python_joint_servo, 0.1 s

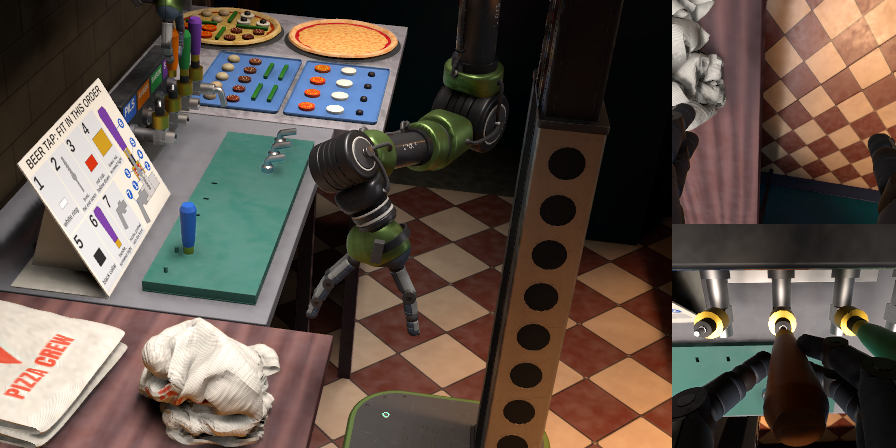R joints 10 44 49 38 -101 79, 698 -267 235, 1 -3 -100, 9 -100 3, 16, tips 0 -16 145, 12 18 147, -12 18 146. L joints 60 -12 115 -36 -110 -66, 184 516 167, 10 17 -98, -100 -1 -10, 126, tips 0 75 145, 12 -74 147, -12 -74 147. Torso joints 812. Base. Camera 107 1697 994, 9 -86 -50, -99 -14 6
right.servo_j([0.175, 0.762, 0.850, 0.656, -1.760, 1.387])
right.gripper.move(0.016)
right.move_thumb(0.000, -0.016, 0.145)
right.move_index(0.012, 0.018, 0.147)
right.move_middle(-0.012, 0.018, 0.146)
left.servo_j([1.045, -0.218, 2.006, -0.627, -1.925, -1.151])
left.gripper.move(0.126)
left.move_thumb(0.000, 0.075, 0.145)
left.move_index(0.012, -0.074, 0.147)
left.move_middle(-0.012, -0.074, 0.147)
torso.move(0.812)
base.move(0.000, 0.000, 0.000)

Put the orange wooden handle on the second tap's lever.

right.servo_j([0.164, 0.745, 0.850, 0.631, -1.730, 1.376])
right.gripper.move(0.002)
right.move_thumb(0.000, -0.004, 0.140)
right.move_index(0.012, 0.007, 0.143)
right.move_middle(-0.012, 0.007, 0.143)
